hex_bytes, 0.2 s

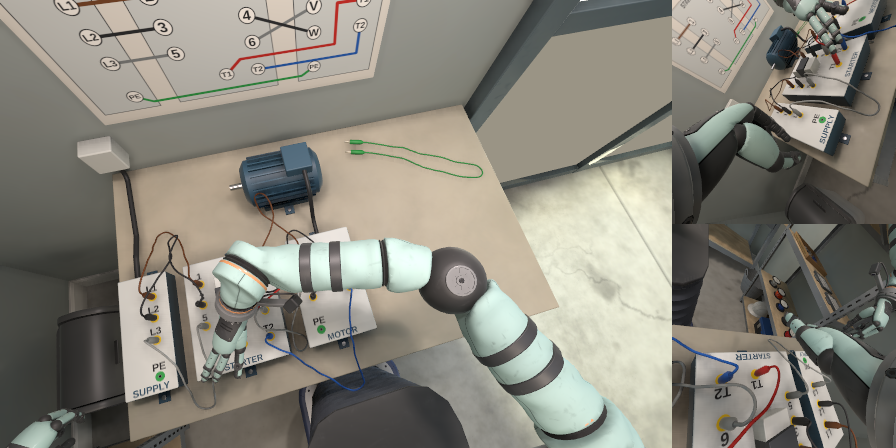R -139 643 1, 0 100 0, -52 0 -86, 22, tips 52 85 63, 22 114 88, 3 124 91. L -371 604 -136, 0 100 1, -23 0 -97, 10, tips 13 -23 104, 13 -55 106, 6 -37 62. Base. Camera 781, 6 94 33, 100 -6 0

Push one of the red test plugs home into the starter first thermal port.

800800800800800800FFF78F7318BA7DA5336F080548E769800800800800800800DFB800800800800800800800800800800800800
